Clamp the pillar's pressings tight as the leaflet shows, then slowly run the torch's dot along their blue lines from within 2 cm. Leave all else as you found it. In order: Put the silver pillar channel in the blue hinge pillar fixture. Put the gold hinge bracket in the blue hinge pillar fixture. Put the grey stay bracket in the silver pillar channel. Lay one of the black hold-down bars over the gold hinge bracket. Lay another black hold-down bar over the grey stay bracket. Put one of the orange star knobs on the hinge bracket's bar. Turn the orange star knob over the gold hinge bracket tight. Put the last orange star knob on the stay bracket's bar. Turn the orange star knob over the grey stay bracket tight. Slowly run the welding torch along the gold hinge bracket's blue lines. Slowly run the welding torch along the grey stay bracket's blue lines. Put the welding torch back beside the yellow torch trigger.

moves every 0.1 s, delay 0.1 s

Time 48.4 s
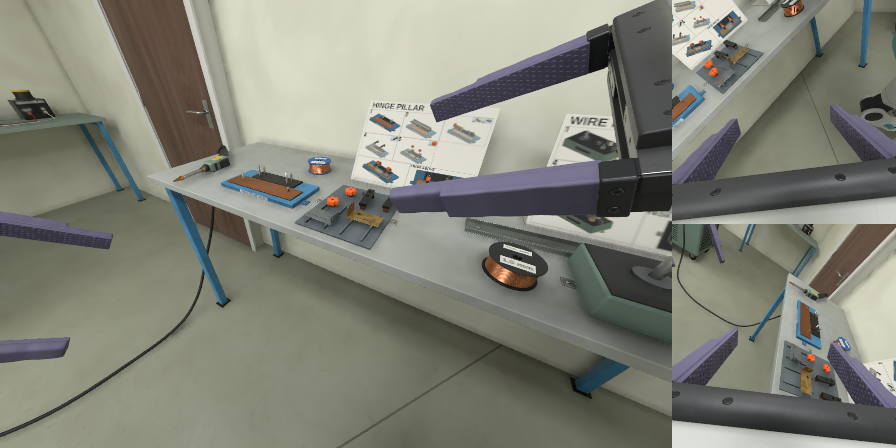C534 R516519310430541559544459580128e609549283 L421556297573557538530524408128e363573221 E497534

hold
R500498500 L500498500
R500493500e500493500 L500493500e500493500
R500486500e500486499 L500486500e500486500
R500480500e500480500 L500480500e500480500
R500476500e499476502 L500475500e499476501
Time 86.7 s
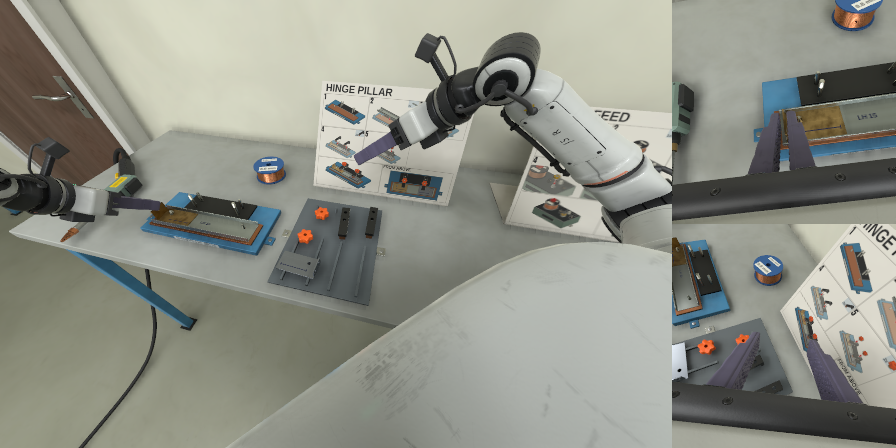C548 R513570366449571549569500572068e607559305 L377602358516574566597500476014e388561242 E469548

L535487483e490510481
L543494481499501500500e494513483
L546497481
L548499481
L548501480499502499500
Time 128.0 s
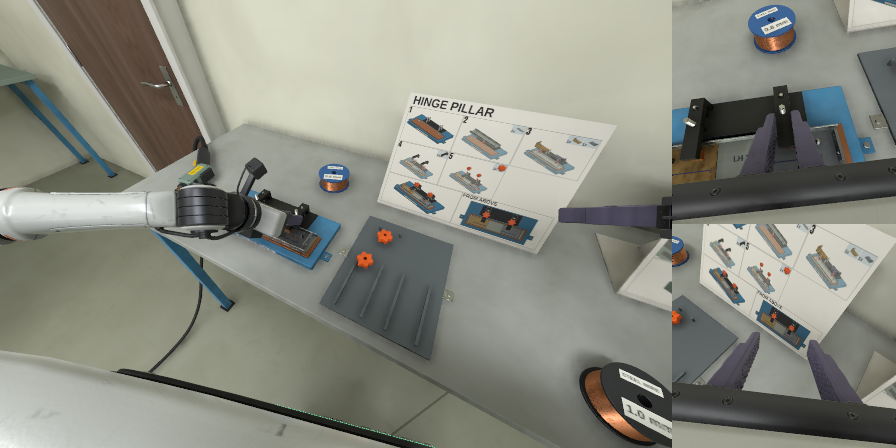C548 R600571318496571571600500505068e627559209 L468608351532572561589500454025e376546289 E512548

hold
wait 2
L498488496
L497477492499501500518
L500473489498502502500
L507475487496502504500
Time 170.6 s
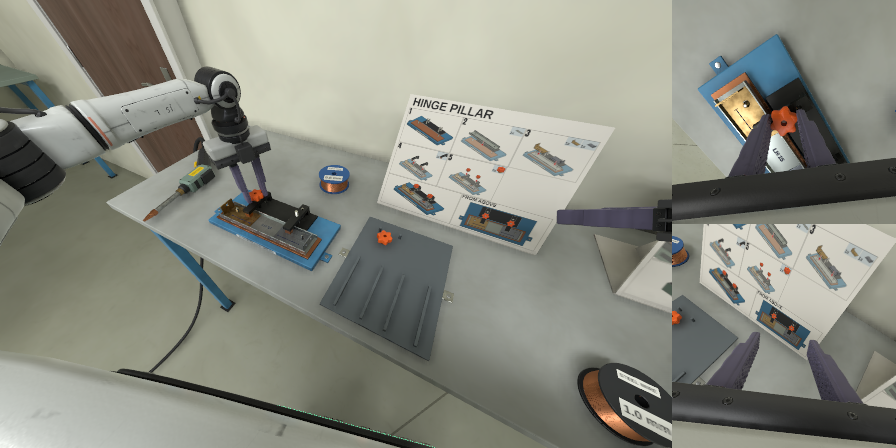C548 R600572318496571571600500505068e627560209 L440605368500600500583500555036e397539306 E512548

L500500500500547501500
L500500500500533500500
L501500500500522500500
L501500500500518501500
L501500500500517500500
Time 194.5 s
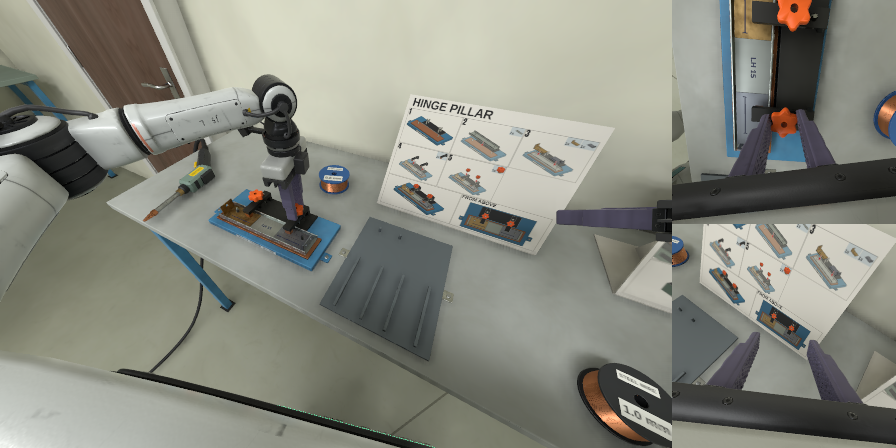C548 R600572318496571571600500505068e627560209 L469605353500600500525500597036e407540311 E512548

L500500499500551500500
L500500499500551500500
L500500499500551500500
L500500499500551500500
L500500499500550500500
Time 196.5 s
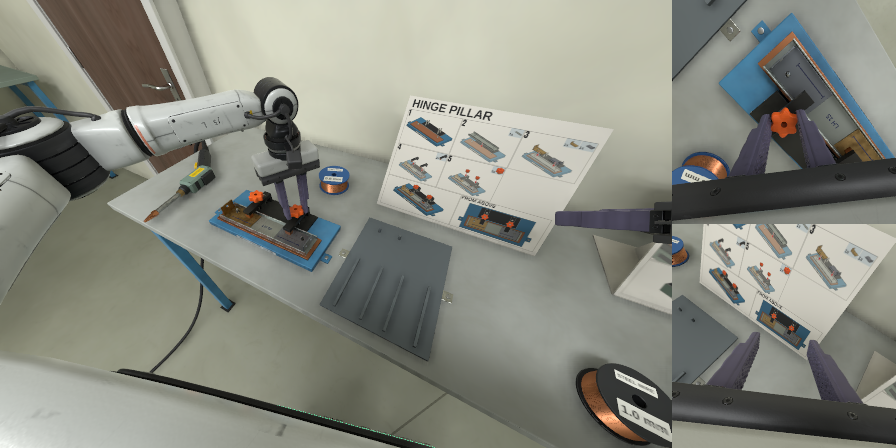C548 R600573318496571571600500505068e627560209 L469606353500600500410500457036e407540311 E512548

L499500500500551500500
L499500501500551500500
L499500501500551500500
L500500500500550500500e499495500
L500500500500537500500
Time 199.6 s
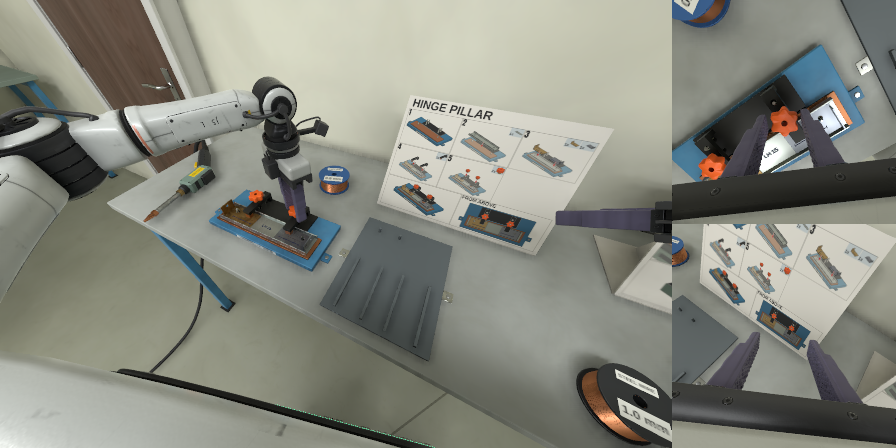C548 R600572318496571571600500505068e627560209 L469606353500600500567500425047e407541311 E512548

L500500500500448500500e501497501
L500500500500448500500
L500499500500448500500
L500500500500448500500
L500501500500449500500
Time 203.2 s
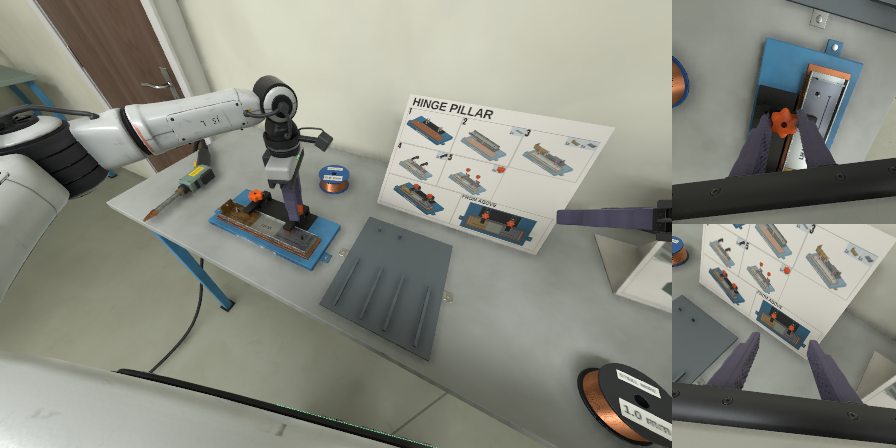C548 R600572318496571570600500505068e627560209 L469606353500600500481500402036e407540311 E512548

L499500500501552500500
L499500500501552500500
L499500500501552500500
L499500501501552500500
L499500501501552500500
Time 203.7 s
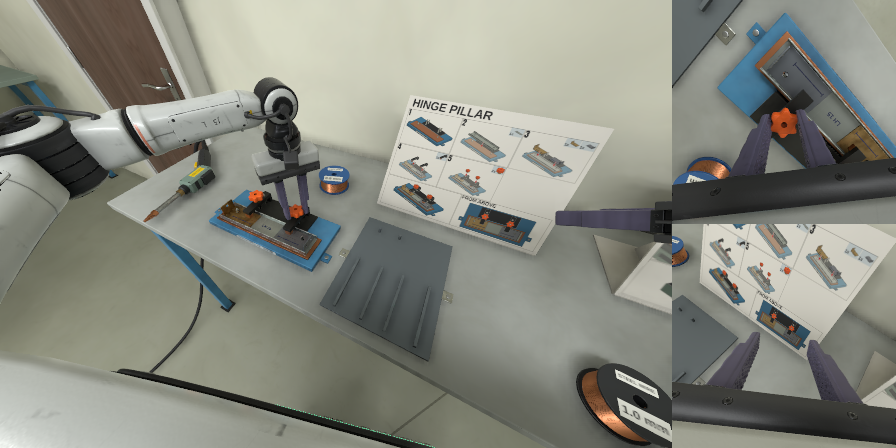C548 R600573318496571571600500505068e627560209 L469606353500600499407500464036e407540311 E512548

L499500501501552500500
L499500501501552500500
L499500501501552500500
L500500501500538500500
L500500500500516499500
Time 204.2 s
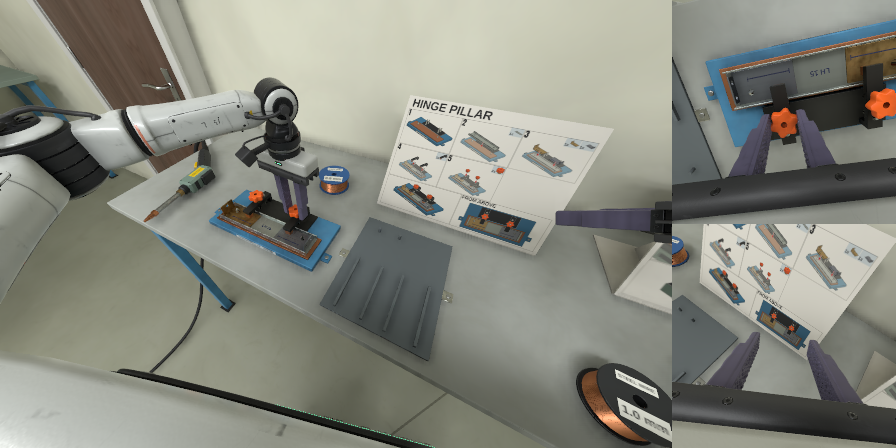C548 R600573318496571571600500505068e627560209 L469606353500600500420500559036e407540311 E512548

hold
hold
L500500500500500500511
hold
hold
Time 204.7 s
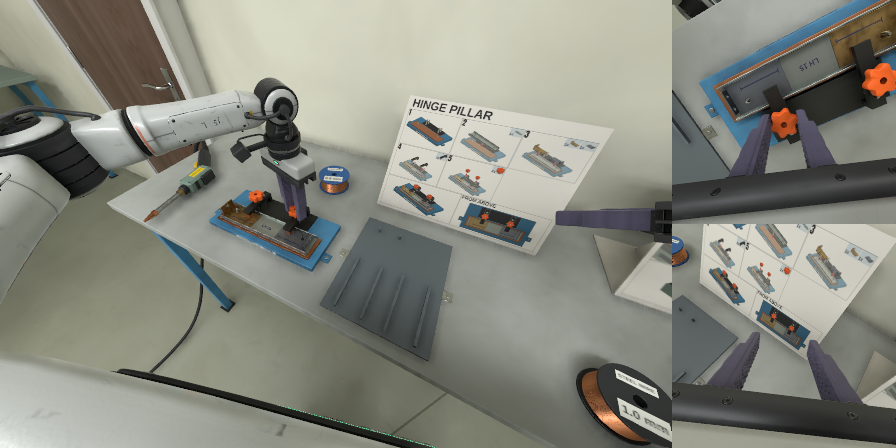C548 R600572318496571571600500505068e627560209 L469606353500600500429500570038e407540311 E512548

hold
hold
L500500500500486500500
L500500500500465500500e498497499
L500500500500452500500
L500500500500448500500
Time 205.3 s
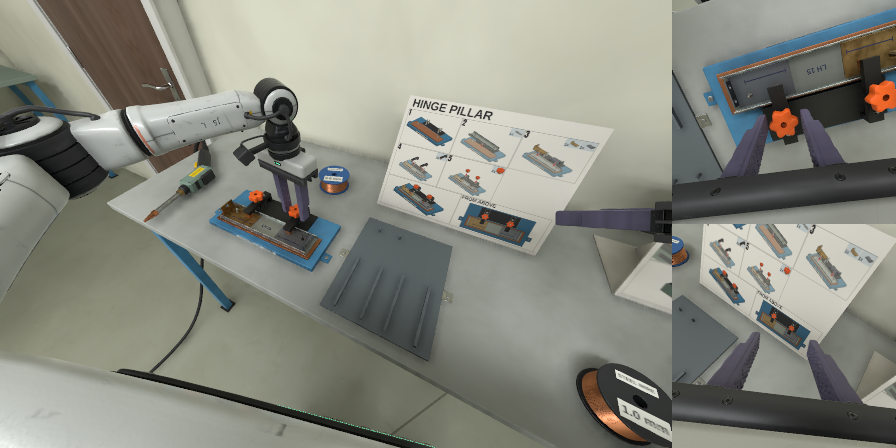C548 R600573318496571571600500505068e627560209 L469606353500600500418500557047e407540311 E512548

L500501500500448500500
L500500500500448500500
L500500500500448500500
L501500500500448500500
L500500500500448499500
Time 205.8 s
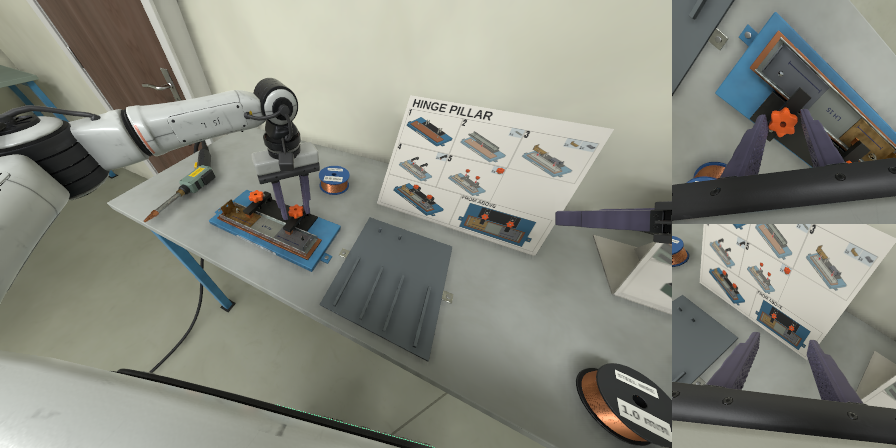C548 R600573318496571571600500505068e627560209 L469606353500600500412499453047e407540311 E512548

L500500500501448500500
L500500500500448500500e501497501
L500500500500448500500
L500499501500448500500
L500500500500448500500
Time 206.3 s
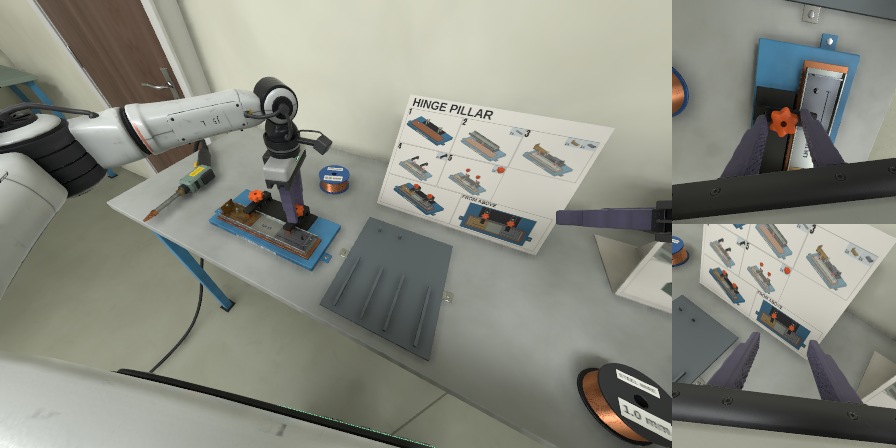C548 R600572318496571571600500505068e627560209 L469606353500600500492500400047e407539311 E512548

L500500500500448500500
L500500500500448500500
L500500500500448500500
L500500500501448500500
L500500500501448500500
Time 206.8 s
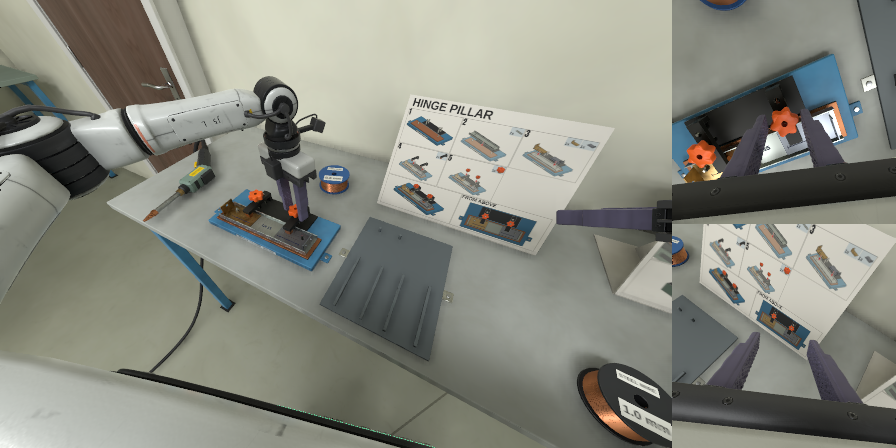C548 R600572318496571571600500505068e627560209 L469606353500600500580500440047e407540311 E512548

L500500500500448499500
L500500500500449500500e500498500
L500500500500449500500
L500500500500448500500
L500500500500448500500
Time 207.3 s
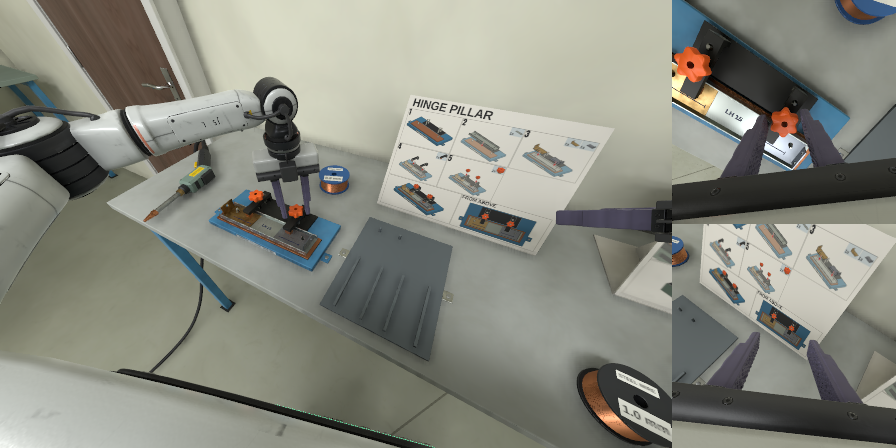C548 R600572318496571571600500505068e627560209 L469606353500600500597500526047e407540311 E512548

L500500500500448500500
L500500500500448500500
L500500500500462500500
L500500500500484500500
hold
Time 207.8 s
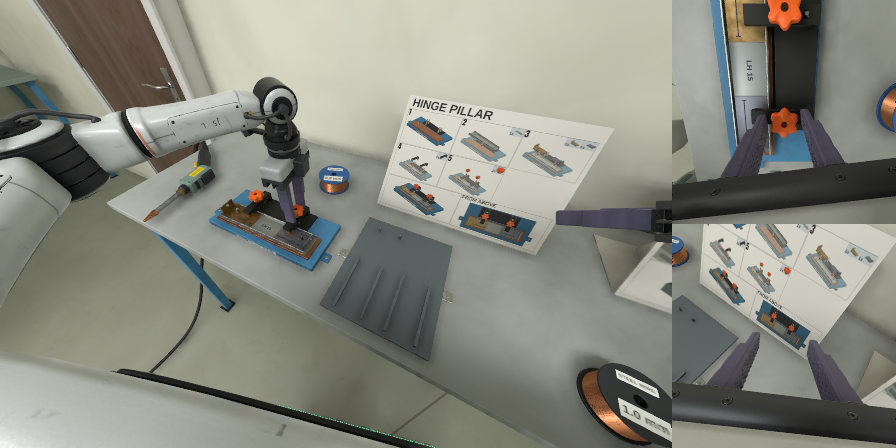C548 R600572318496571571600500505068e627560209 L469606353500600500528500596047e407541311 E512548

L500500500500500500460
L500500500500500500460
L500500500500500500460
hold
hold
L500500499500500500464
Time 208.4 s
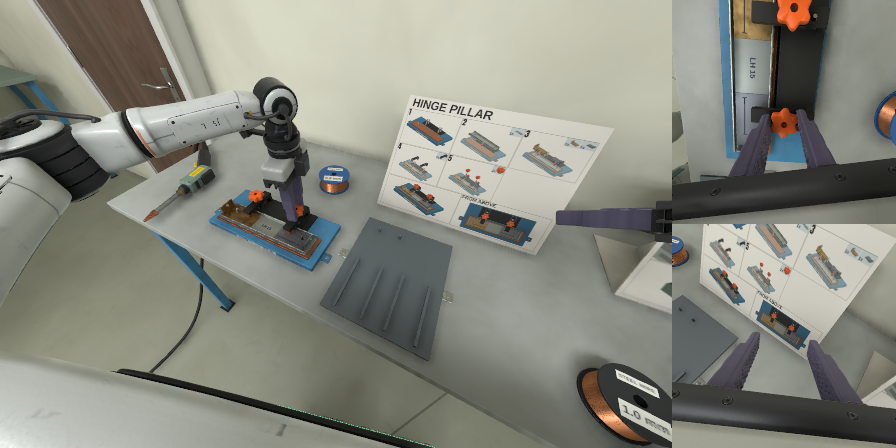C548 R600572318496571571600500505068e627560209 L469606353500600500525500597036e407541311 E512548

hold
L500500500500514500500
L500500500500536500500
L500500499500549500500
L500500499500552500500e501496501
L500500499500552500500
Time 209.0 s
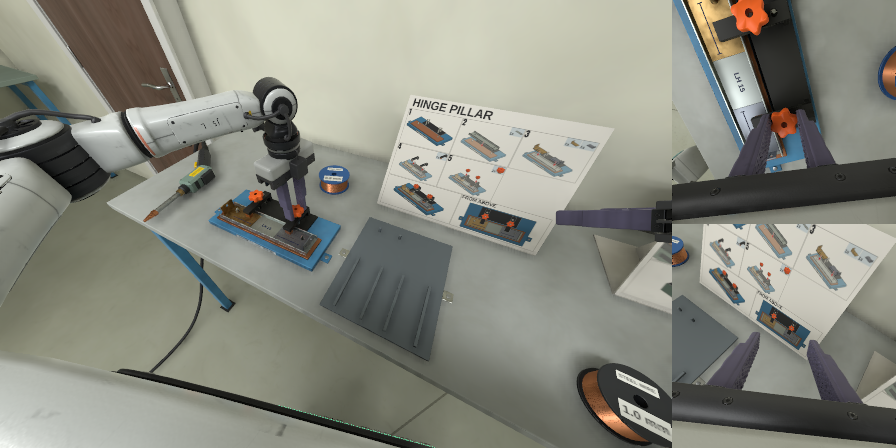C548 R600572318496571571600500505068e627560209 L469606353500600500566500575036e407541311 E512548

L500500499500552500500
L500500499500552500500
L500500499500552500500
L499500499500552501500
L499500499500552501500
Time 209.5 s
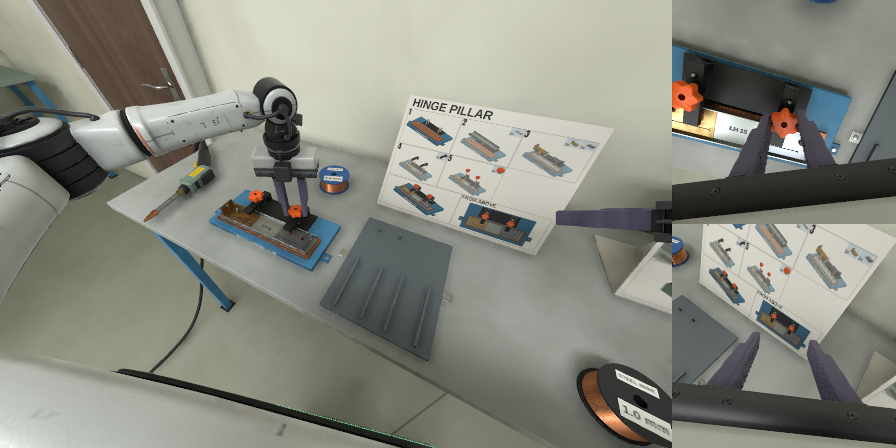C548 R600572318496571571600500505068e627560208 L469606353500600500599500485036e407540311 E512548

L499500499500552500500
L499500499500552500500
L499500499500552501500
L499500499501552500500
L498500499501552500500
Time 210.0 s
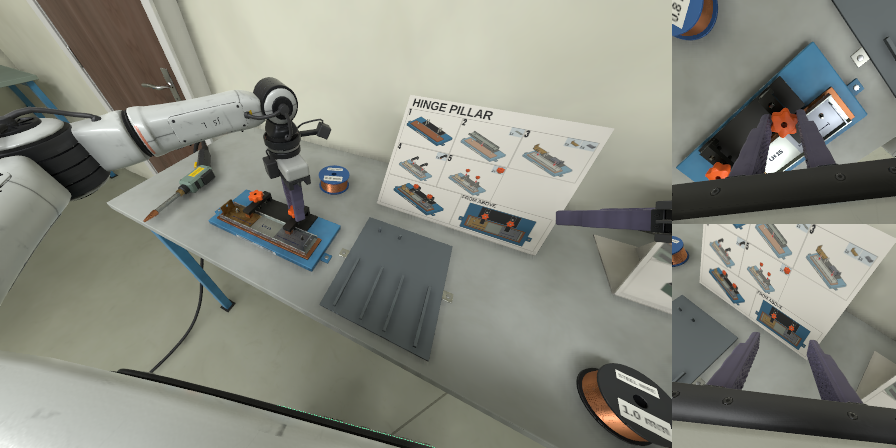C548 R600572318496571571600500505068e627560209 L470606353500600500549500413036e407541311 E512548

L498500500500552501500
L498500500501552501500e501496501
L498500500501552501500
L498500500501552501500
L499500500501552500500
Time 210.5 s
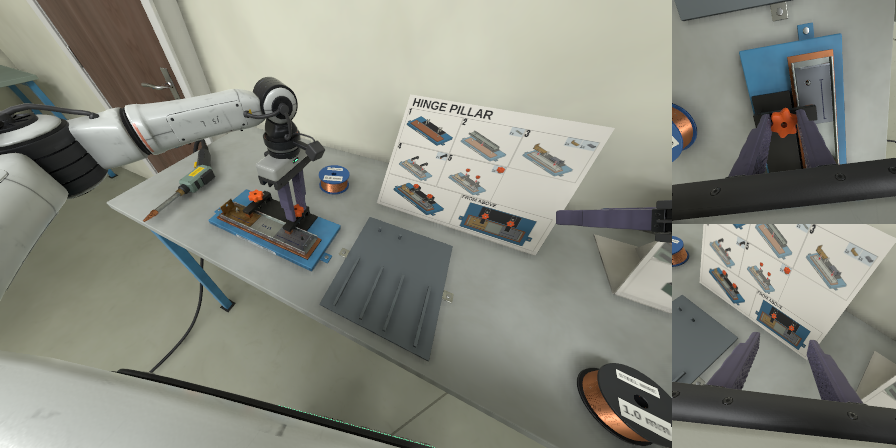C548 R600572318496571571600500505068e627560209 L470606353500600499452500412036e407540311 E512548

L499500501501552500500
L499500501501552500500
L499501501501552500500
L499501501501552500500
L499501501501552500500
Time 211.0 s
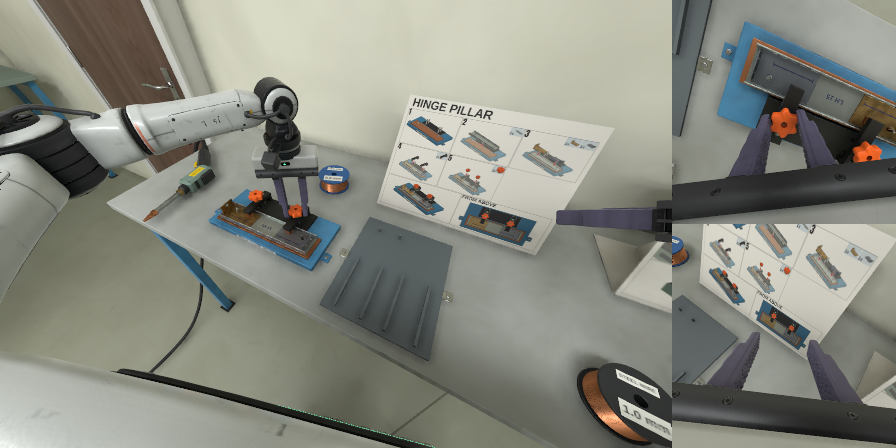C548 R600572318496571571600500505068e627560209 L469606353500600499400500503036e407540311 E512548

L500501501501552499500
L500501501501538499500
L500500501501517499500
hold
hold
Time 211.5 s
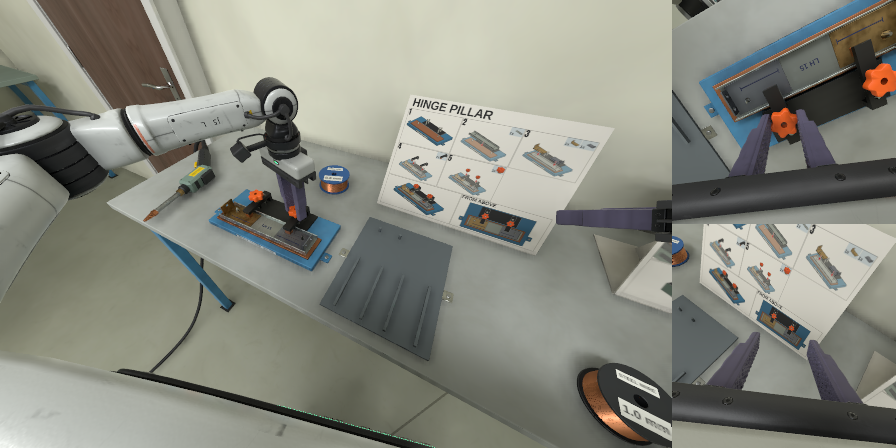C548 R600572318496571571600500505068e627560209 L469606353500600500429500571036e407540311 E512548

L500500500500500500511
hold
hold
hold
L500500500500495500500
L500500500500475500500e498497499
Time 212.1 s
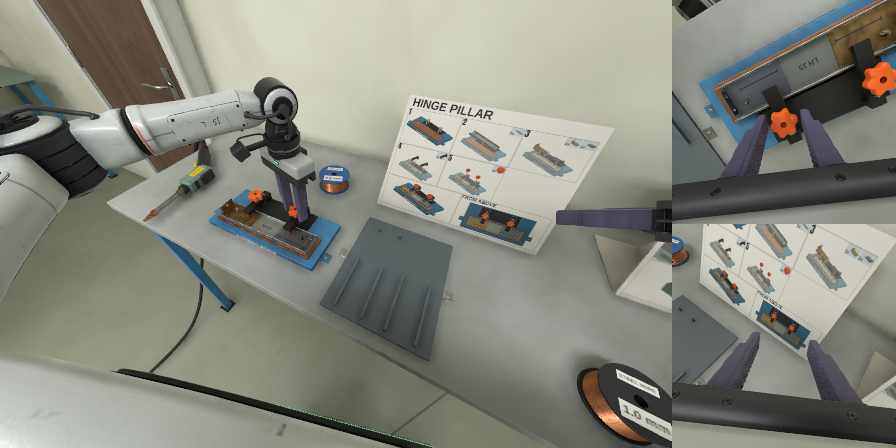C548 R600572318496571571600500505068e627560209 L469606353500600500429500571047e407540311 E512548

L500500500500456500500
L500500500500449500500
L501501500500448500500
L500501500500448500500
L500500500500448500500
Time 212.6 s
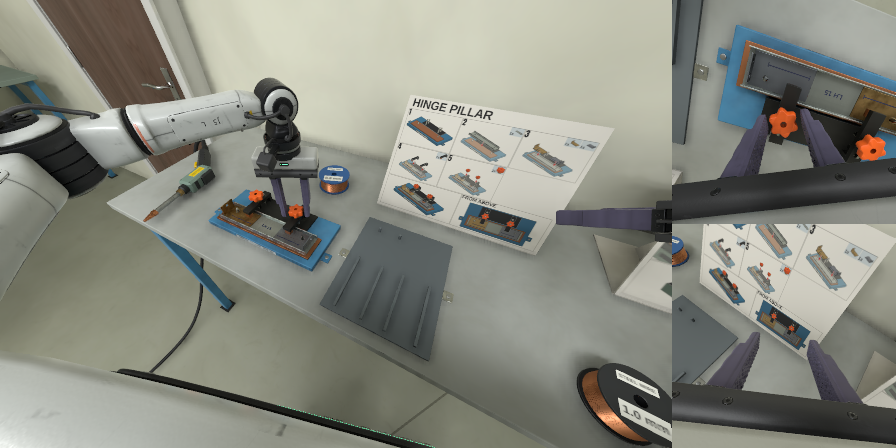C548 R600572318496571571600500505068e627560209 L469606353500600500400500492047e407540311 E512548

L500500500500448499500
L500500500500448499500
L500500500500448500500
L500500500500448500500e501497501
L500500500500448500500
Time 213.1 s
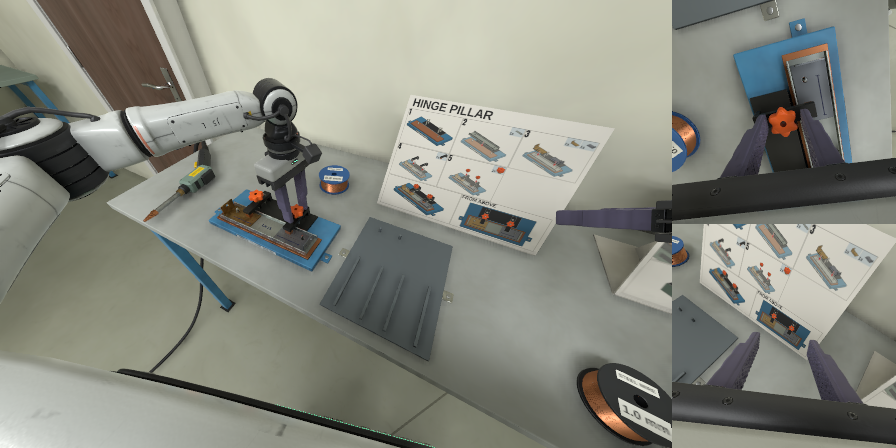C548 R600572318496571571600500505068e627560209 L469606353500600500454500411047e407541311 E512548

L500499500500448500500
L500500500500448500500
L500500500500449500500
L500500500500449500500
L500500500500448500500
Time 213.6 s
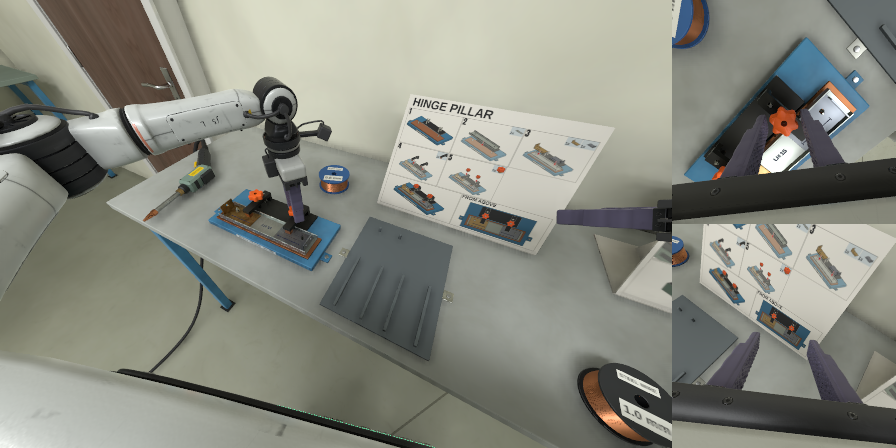C548 R600572318496571571600500505068e627560209 L469606353500600500549500413047e407540311 E512548

L500500500500448500500
L500500500500448500500
L500500500500448500500
L500500500500448500500
L500500500500448500500e500498500
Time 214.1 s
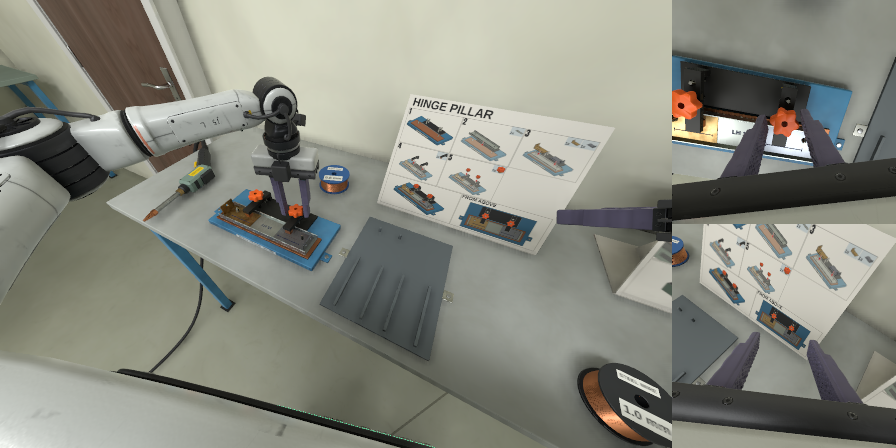C548 R600572318496571571600500505068e627560209 L469606353500600500600500496047e407541311 E512548

L500500500500451500500
L500500500500464500500
L500501500500477500500
L500500500500482500500
L500500500500483500500
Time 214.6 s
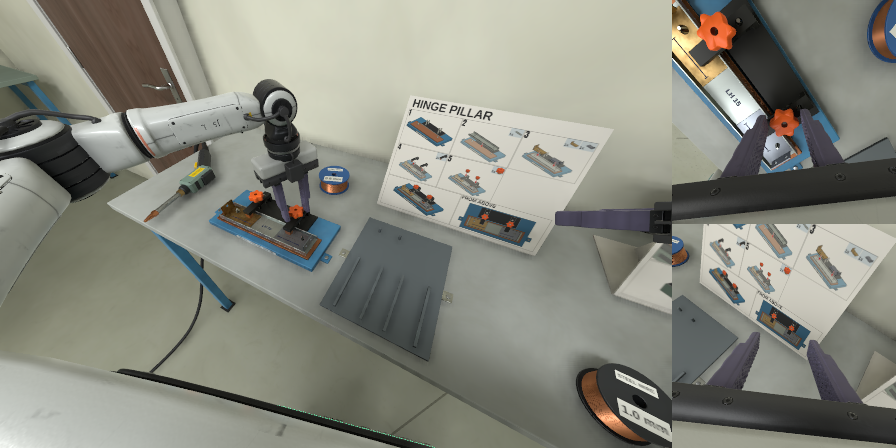C548 R600573318496571571600500505068e627560208 L469607353500600500579500562047e407541311 E512548

L500500500500484500500
L500500500500480500500
L500500500500467500500
L500500500500459500500
L500500500500473500500
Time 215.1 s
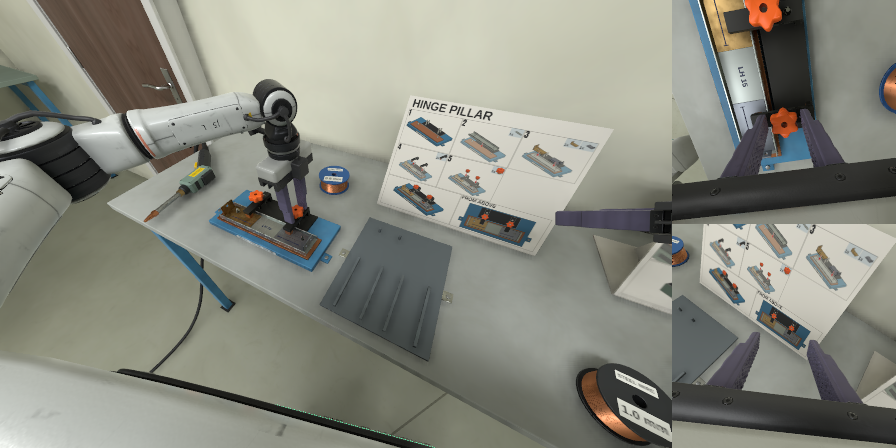C548 R600573318496571571600500505068e627560209 L469607353500600500540500592047e407542311 E512548

hold
hold
L500500500500500500460
L500500500500500500460
L500500500500500500460
L500500500500500500461
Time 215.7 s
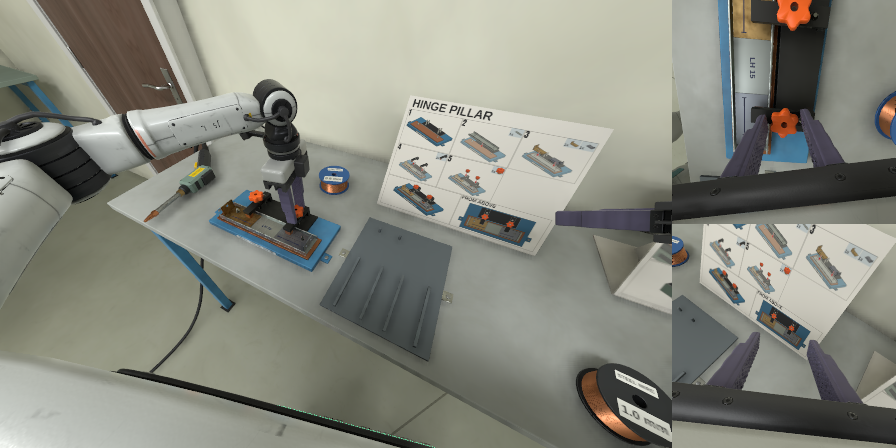C548 R600573318496571571600500505068e627560209 L469607353500600500525500597039e407542311 E512548

hold
hold
L500500500500506500500
L500500500500525500500
L500500500500543500500
L500500499500550501500
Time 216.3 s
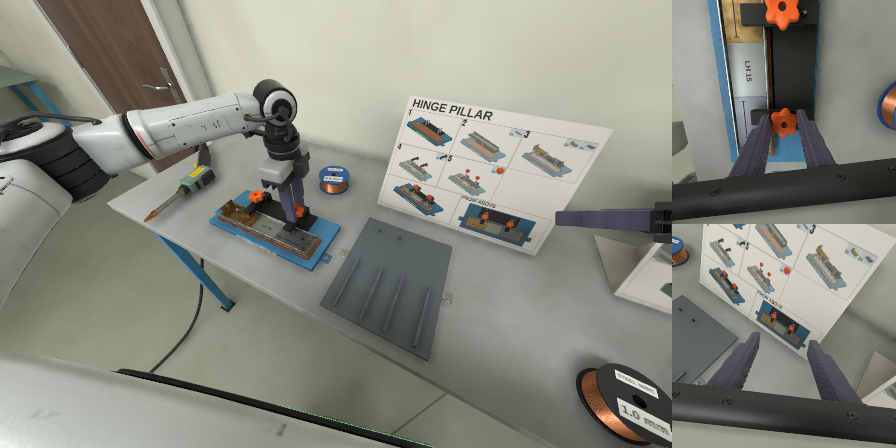C548 R600573318496571571600500505068e627560209 L469607353500600500534499594036e407542311 E512548

L500500499500552501500e500497500
L500500499500553501500
L500500499500552501500
L500500499500552501500
L499500499500552501500
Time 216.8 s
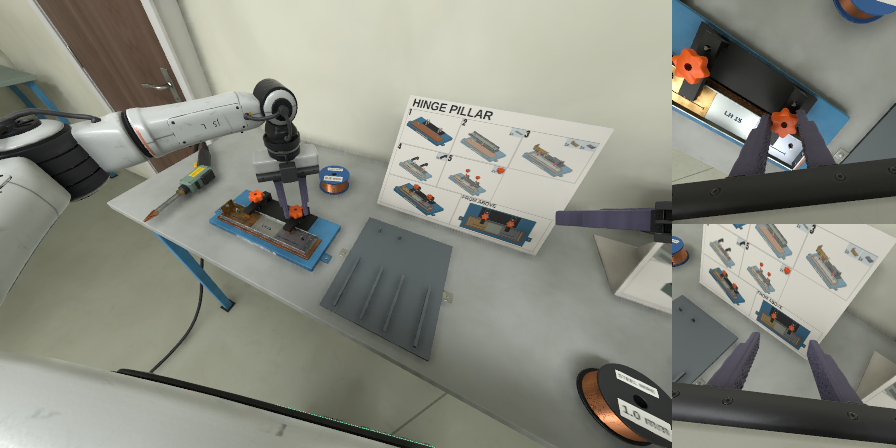C548 R600573318496571570600500505068e627560208 L469606353500600500599500515036e407541311 E512548

L499500499500552501500
L499500499500552501500
L499500499500552501500
L499500499501549500500
L499500499501536500500
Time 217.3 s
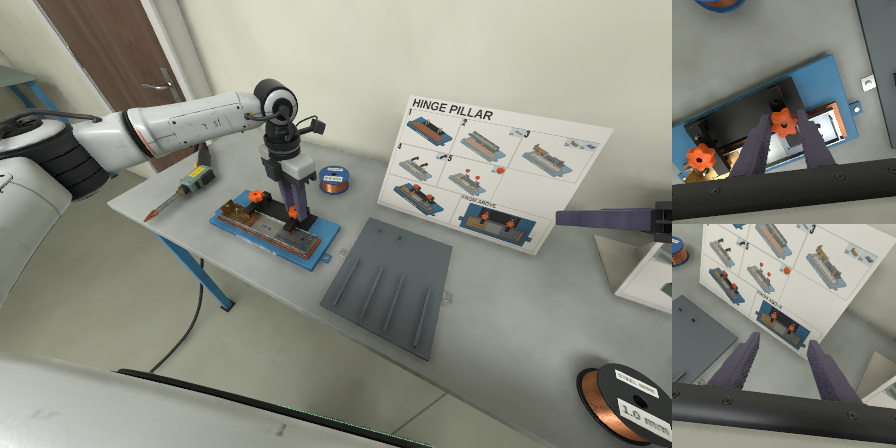C548 R600572318496571571600500505068e627560208 L470606353500600500573499431036e407541311 E512548

L499500499500523501500
L499500500500518501500
L499500500500517501500
L498500500501517501500e499495500
L498500500501520501500
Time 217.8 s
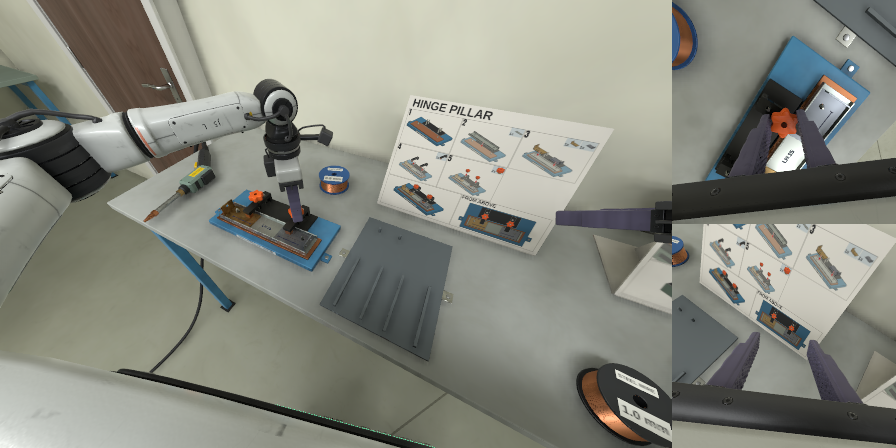C548 R600573318496571571600500505068e627560209 L470607353501600500521500402036e407541311 E512548

L498500500501533501500
L499500500501543501500
L499500500501535501500
L499500500501523500500
L499500500501518500500
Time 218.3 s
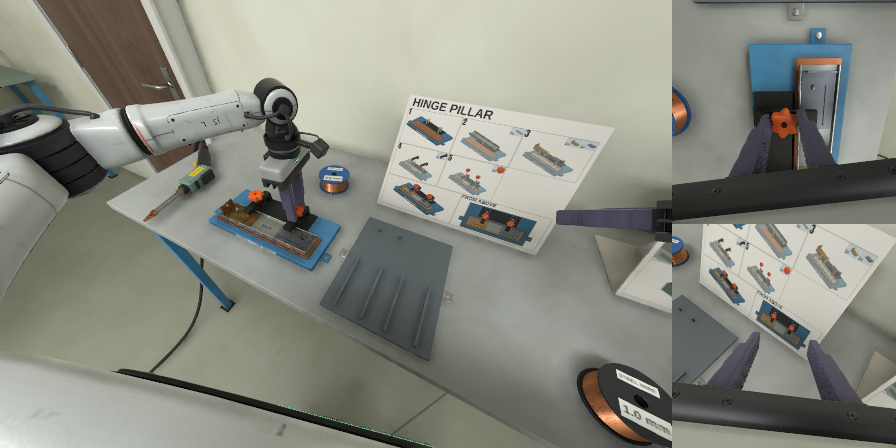C548 R600572318496571570600500505068e627560209 L470606353500600499462500407036e407540311 E512548

L499500500501517500500
L499500500501517500500
L499500500501520500500
L499500500501533500500
L499500500501546500500
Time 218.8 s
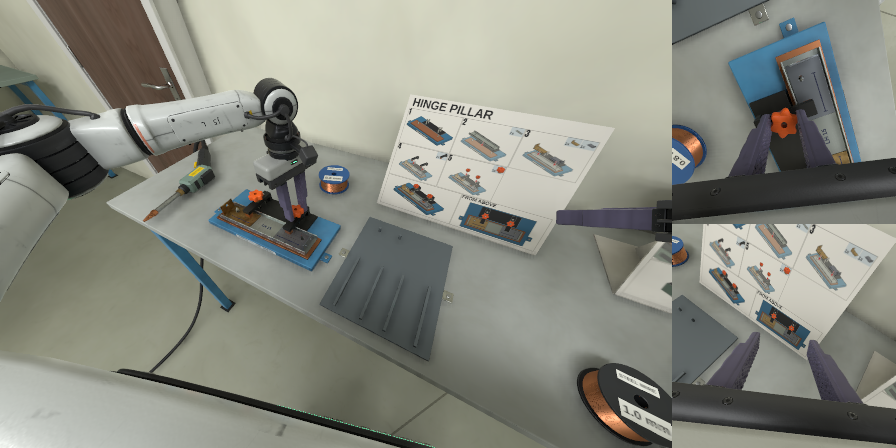C548 R600572318496571571600500505068e627560209 L469606353500600499432500427036e407540311 E512548

L499500500501552500500
L499500501501549500500
L499500501500536500500
L499500501500525500500
L500500500500494500500
